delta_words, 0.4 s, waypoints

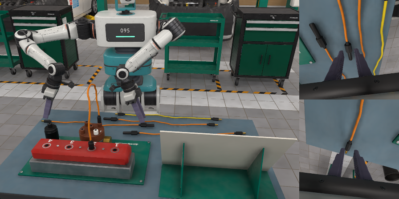R -532 706 1208, -34 94 -3, 8 0 -100, 26. L -41 708 1168, 34 94 -3, 10 0 99, 30. Base. Camera 759, 0 46 89, 100 1 0

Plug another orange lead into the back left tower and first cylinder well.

R left 2 down 17 away 3 cw 10 L left 1 down 15 near 1 cw 1 B500500500
